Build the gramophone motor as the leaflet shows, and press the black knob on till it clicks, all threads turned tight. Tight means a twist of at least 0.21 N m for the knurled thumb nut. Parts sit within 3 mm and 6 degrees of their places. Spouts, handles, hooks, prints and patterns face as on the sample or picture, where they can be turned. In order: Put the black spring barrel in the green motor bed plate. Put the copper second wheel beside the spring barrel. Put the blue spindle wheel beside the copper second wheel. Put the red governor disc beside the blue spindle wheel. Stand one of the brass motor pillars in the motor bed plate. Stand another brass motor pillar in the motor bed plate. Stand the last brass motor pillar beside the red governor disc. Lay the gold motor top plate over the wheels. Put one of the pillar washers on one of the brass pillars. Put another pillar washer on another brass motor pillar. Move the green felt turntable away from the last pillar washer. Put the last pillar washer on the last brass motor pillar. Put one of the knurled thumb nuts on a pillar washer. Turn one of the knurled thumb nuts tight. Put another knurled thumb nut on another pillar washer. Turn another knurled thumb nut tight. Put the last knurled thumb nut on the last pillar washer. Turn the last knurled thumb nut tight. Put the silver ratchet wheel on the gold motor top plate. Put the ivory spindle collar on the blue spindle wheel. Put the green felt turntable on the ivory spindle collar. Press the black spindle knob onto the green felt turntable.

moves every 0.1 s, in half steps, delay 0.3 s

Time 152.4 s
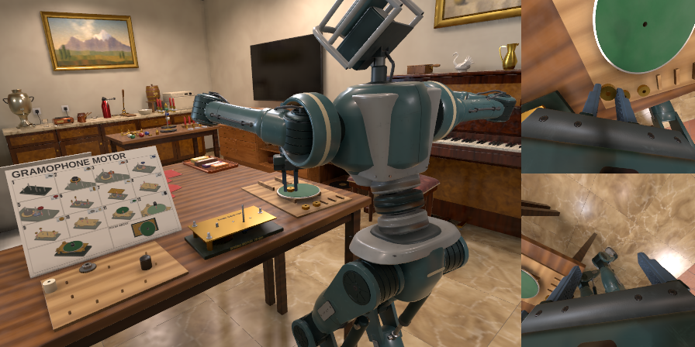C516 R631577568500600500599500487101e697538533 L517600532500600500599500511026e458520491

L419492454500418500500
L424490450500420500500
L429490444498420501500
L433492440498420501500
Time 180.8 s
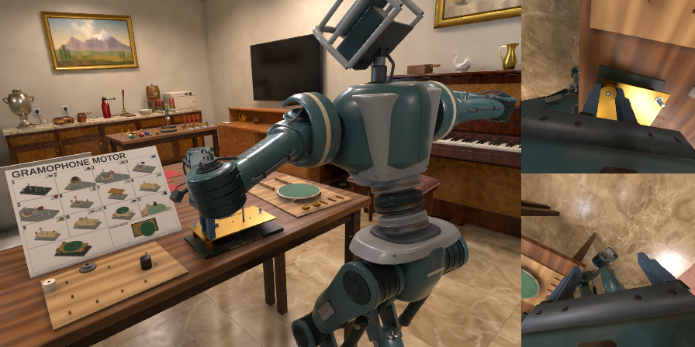C516 R631577568500600500599500487101e697537533 L459603460500600500452500588026e480546387

L500500500500622500490e497488500
L500500500500622500500
L500500500500622500500e497492502
L500500500500622500500
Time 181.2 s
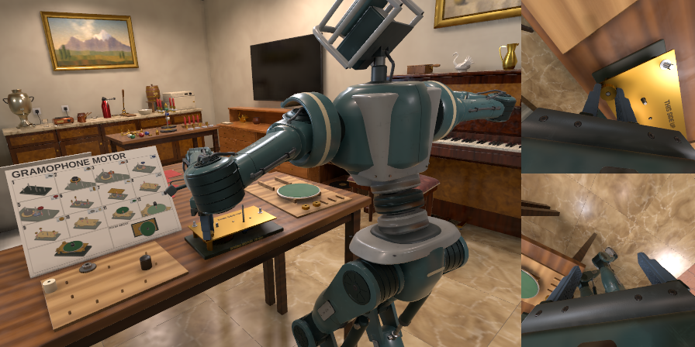C516 R631577568500600500599500487101e697537533 L459604460500600500531500595026e479543387

L500500500500622500500e499490498
L500500500500624500500
L500500500500622500500e497492502
L500500500500622500500
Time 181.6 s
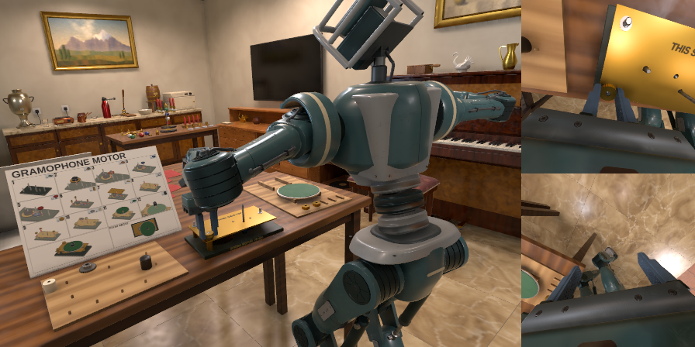C516 R631577568500600500599500487101e697537533 L459604460500600500593500536026e479540387

L500500500500622500500e498496501
L500500500500622500500
L500500500500618500500e497490502
L500500500500598500500
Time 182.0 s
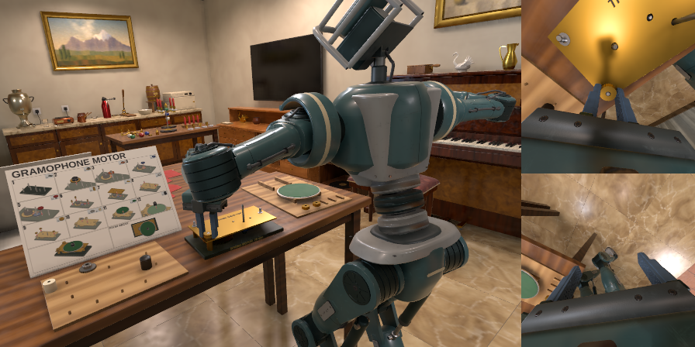C516 R631577568500600500599500487101e697537533 L459604460500600500587500451025e478538388

L500500500500572500500
L500500500500542500500e502500496
hold
hold
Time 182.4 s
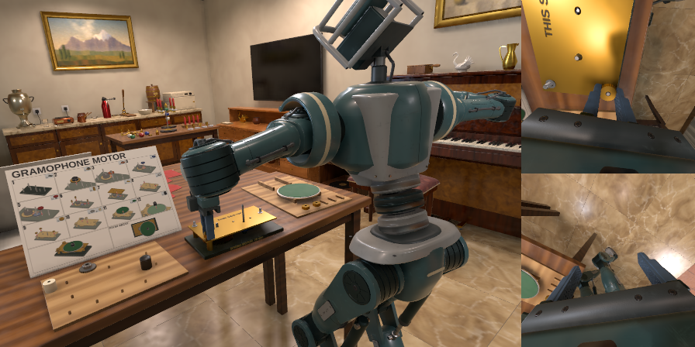C516 R631577568500600500599500487101e697537533 L459604460500600500537500407025e478536388

hold
L500500500500524500500
L500500500500548500500
L500500500500574500500e498494501
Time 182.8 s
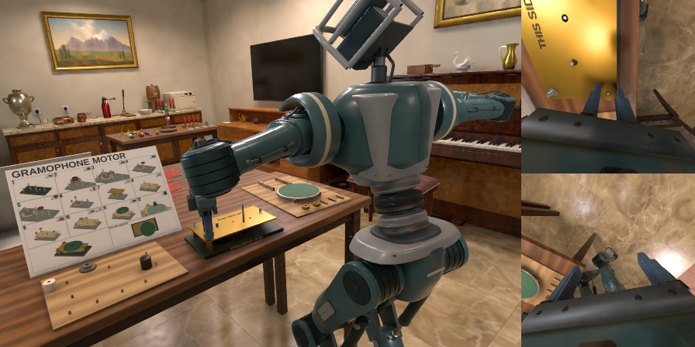C516 R631577568500600500599500487101e697537533 L459604460500600500531500405025e478537388

L500500500500592500490
L500500500500602500490e498496501
L502500499500604500500
L502500499500604500500e500494500
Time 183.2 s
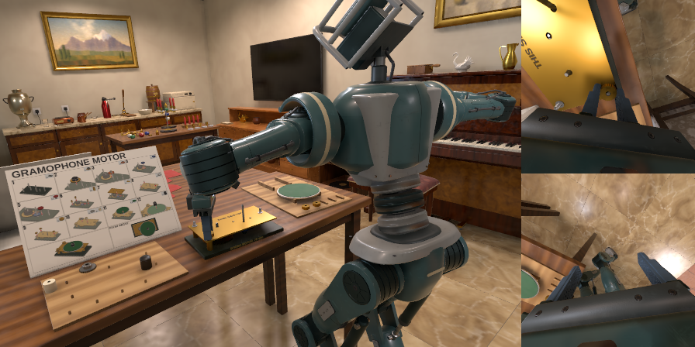C516 R631577568500600500599500487101e697537533 L459604460500600500486500401027e478535388

L500500500500598500500
L500500500501582502500
L500500500501562502500e500498500
L500500500500536500500
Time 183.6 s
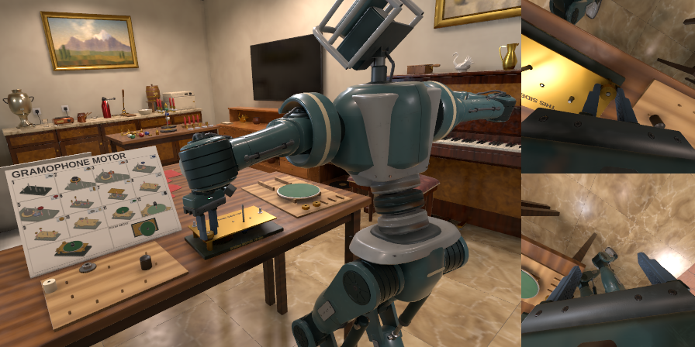C516 R631577568500600500599500487101e697537533 L459604460500600500425500434028e477534388

hold
hold
hold
L500500500500500500511
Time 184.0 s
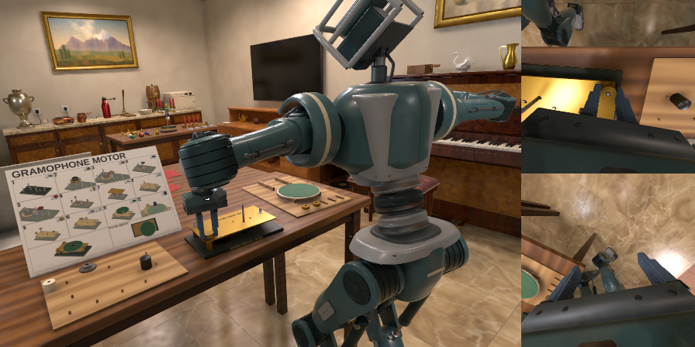C516 R631577568500600500599500487101e697537533 L459604460500600500409500459026e477533388

hold
hold
hold
L500492500
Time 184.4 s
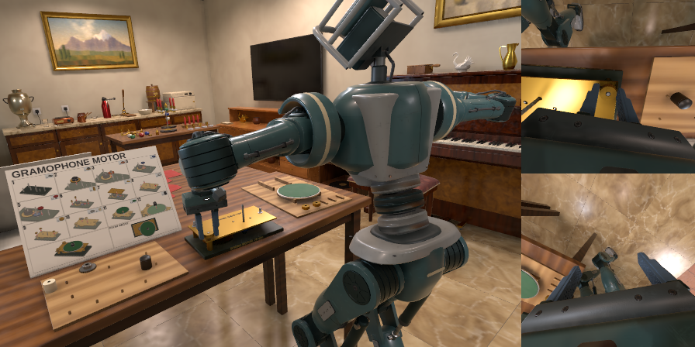C516 R631577568500600500599500487101e697537533 L459604460500600500409500459037e477533388

L500478500
L500468500
L500464500
L500472500
hold
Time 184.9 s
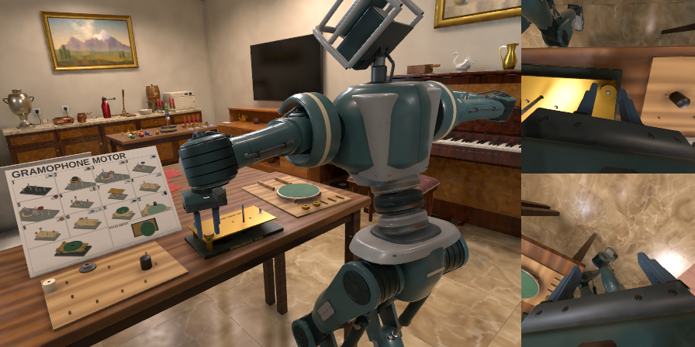C516 R631577568500600500599500487101e697537533 L459601460500600500409500459037e478533388

L500498500
hold
hold
B499502503
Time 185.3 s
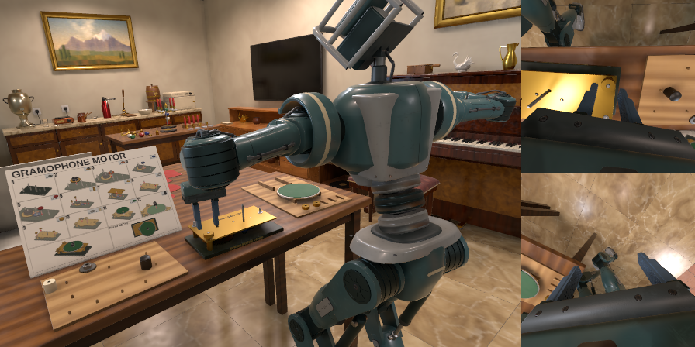C516 R631577568500600500599500487101e697537533 L459596460500600500409500459037e479533387

B496508513
B491517526
B487524538
B485529545
B484530547
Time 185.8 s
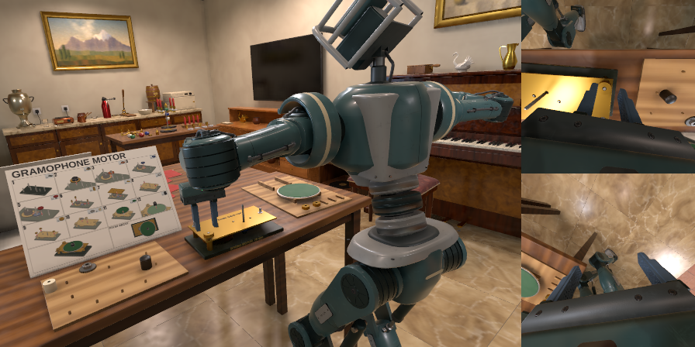C516 R626577567500600500600500490101e692537535 L458596453500600500410500456037e479533381

B485527543
B488522535
B493514523
hold
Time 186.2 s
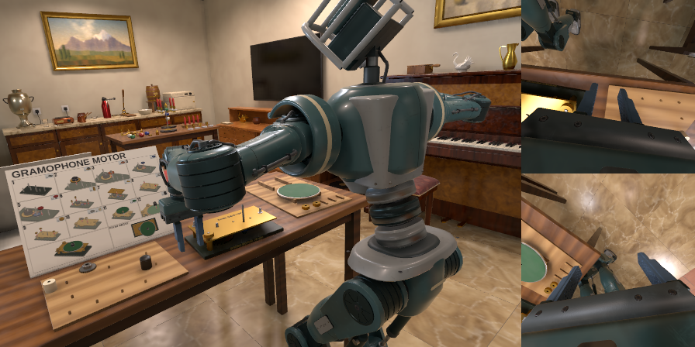C516 R604577561500600500600500503101e675537537 L453596425500600500417500444037e484533357

hold
L501498502
hold
hold
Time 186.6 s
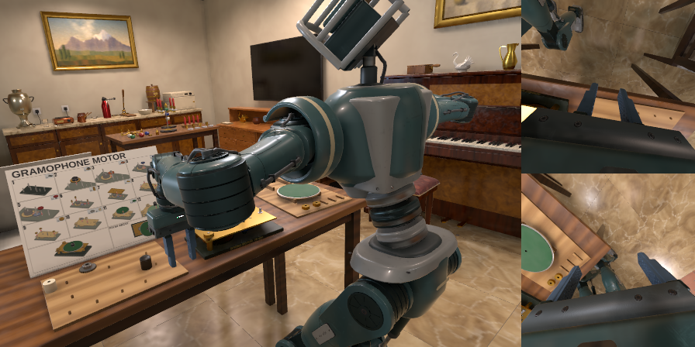C516 R598577558500600500600500507101e669537538 L452596417500600500419500441037e486533350

hold
L501500502500500500505
L503500514500494500500
L505500533500488500500
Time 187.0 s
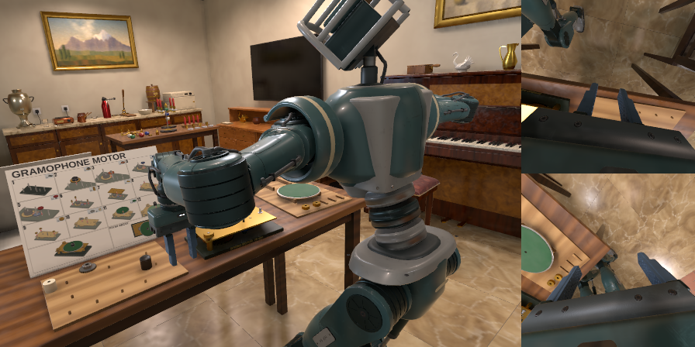C516 R599577559500600500600500507101e670537538 L452596417500600500419500441037e486533350

L508500558500478500500
L511500577500470500500
L511500590500464500500
L513500596500462500500
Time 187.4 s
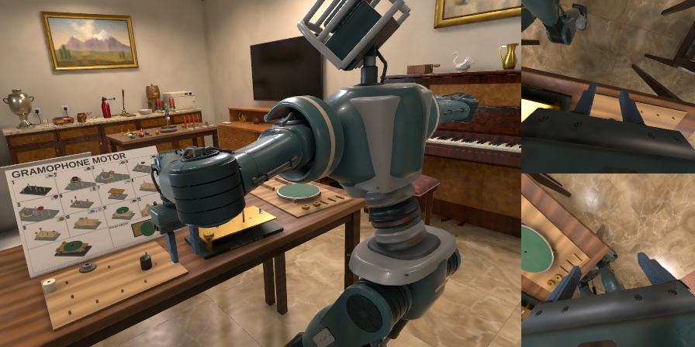C516 R598577558500600500600500507101e670537538 L453596424500600500425500434042e479533353

L514500598500462500500
L513500596502462499500
L513500596502462499500
L513500596500462500500
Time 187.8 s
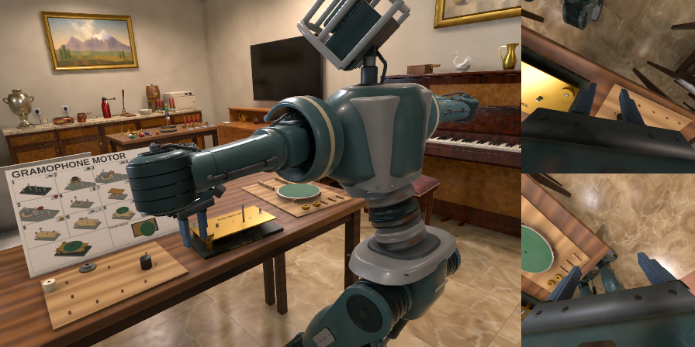C516 R598577558500600500600500507101e670537538 L456596443500600500444500417042e460534368

L513500596500462500500
L513502596502462499500e452496603
L516502592502462499500
L520500591501462502500
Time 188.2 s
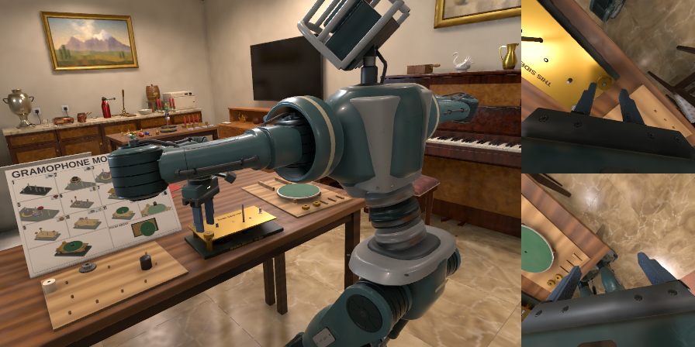C516 R598577558500600500600500507101e670537538 L459596463500600500469500405042e446535389

L526500585500462500500
L529500582500462500500
L536500578502462499500
L539500572503464501500
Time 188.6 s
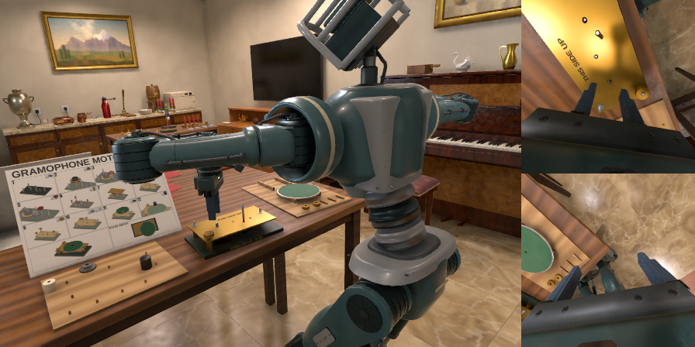C516 R598577558500600500600500507101e669538538 L463596482500600500495500400042e440534411

L545500565500464500500
L546500558500462500500
L549500550500462500500e510500566
L548500543500462500500e513494563
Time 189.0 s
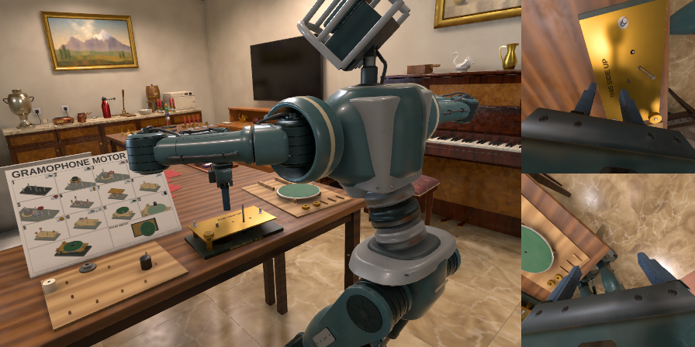C516 R598577558500600500600500507101e669538538 L471596497500600500522500402042e440535429

L551500540502462499500
L553500536502462499500
L560500533500464500500
L563500529500464500500
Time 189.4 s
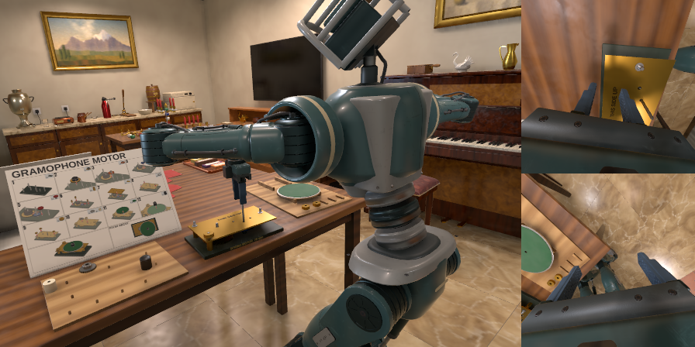C516 R598577558500600500600500507101e670537538 L481596507500600500548500412042e442535443

L567500528500462500500
L568500525500462500500
L571500523500462500500
L575500521502462499500e533498555
